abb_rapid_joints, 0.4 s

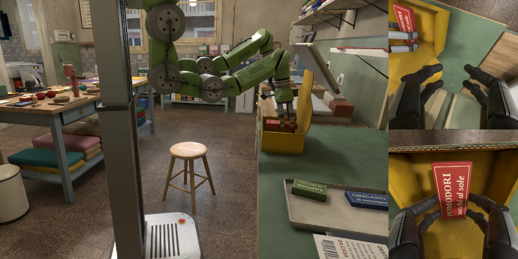R joints -11 -4 67 51 41 -131 -11, 570 -133 912, 18 -8 -98, 38 92 -1, 50, tips 18 -33 146, 18 33 146, -18 33 146, -18 -33 146. L joints -5 9 69 44 63 -126 -40, 631 70 1017, 29 -34 -89, 16 94 -31, 40, tips 19 28 147, 18 -28 147, -18 -28 147, -18 28 147. Torso joints 696. Base. Camera 62 -1040 1218, 13 94 -33, 99 -14 0
T_ROB_R: MoveAbsJ [-10.9,-3.7,66.7,50.9,40.9,-131.3,-11.0], vmax, fine, tool0;
T_ROB_R: g_MoveTo 50.1;
T_ROB_R: Set_thumb [18.2,-32.9,146.3];
T_ROB_R: Set_index [18.4,33.2,146.1];
T_ROB_R: Set_middle [-18.4,33.3,146.1];
T_ROB_R: Set_ring [-18.4,-32.8,146.2];
T_ROB_L: MoveAbsJ [-5.1,8.7,69.0,43.8,63.2,-126.1,-39.7], vmax, fine, tool0;
T_ROB_L: g_MoveTo 40.0;
T_ROB_L: Set_thumb [18.5,27.9,146.9];
T_ROB_L: Set_index [18.4,-28.0,146.6];
T_ROB_L: Set_middle [-18.4,-27.6,146.6];
T_ROB_L: Set_ring [-18.4,27.9,147.0];
Set_torso [695.6];
Set_base [0.0,0.0,0.0];

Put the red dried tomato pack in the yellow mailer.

T_ROB_R: MoveAbsJ [-10.5,-4.0,59.1,52.7,34.9,-121.0,-17.0], vmax, fine, tool0;
T_ROB_R: g_MoveTo 35.4;
T_ROB_R: Set_thumb [18.2,-16.2,142.0];
T_ROB_R: Set_index [18.4,8.3,138.8];
T_ROB_R: Set_middle [-18.4,7.4,138.7];
T_ROB_R: Set_ring [-18.4,-8.1,139.1];
T_ROB_L: MoveAbsJ [-5.1,8.8,68.9,43.8,63.2,-126.1,-39.7], vmax, fine, tool0;
T_ROB_L: g_MoveTo 39.6;
T_ROB_L: Set_index [18.4,-28.1,146.5];
T_ROB_L: Set_middle [-18.4,-27.8,146.6];
T_ROB_L: Set_ring [-18.4,27.8,147.1];
Set_base [0.1,0.0,0.0];
